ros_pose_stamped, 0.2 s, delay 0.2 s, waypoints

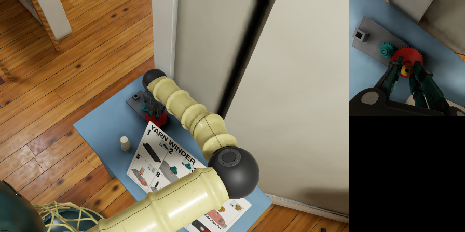R 731 -68 75, 0 0 -100, 11 -99 0, 24. Camera 298 -434 1167, 38 24 -89, 59 -80 4
pose: {position: {x: 0.7310, y: -0.0679, z: 0.0754}, orientation: {x: -0.998, y: -0.055, z: 0.000, w: 0.002}}
gripper: {position: 0.0243}

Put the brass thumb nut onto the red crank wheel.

pose: {position: {x: 0.7311, y: -0.0680, z: 0.0743}, orientation: {x: -0.937, y: 0.350, z: 0.000, w: 0.001}}
gripper: {position: 0.0157}
